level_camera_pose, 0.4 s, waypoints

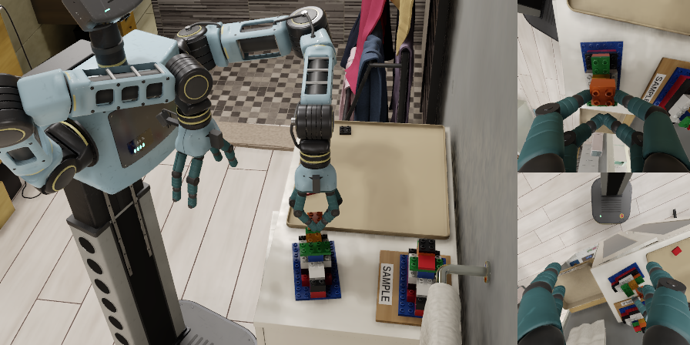R -167 778 918, 0 100 0, 55 0 83, 112, tips 19 -66 131, 19 66 131, -19 66 131, -19 -66 131. L 41 924 930, -3 97 -24, 100 2 -3, 24, tips 19 19 130, 19 -22 130, -19 -4 128, -19 5 128. Base. Camera 1062, -5 64 76, 100 8 0
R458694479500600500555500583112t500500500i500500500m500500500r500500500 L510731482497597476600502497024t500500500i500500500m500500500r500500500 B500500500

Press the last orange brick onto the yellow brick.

R458694480 L509734480497597475600502497010t500470485i499547468m500535469r500465470
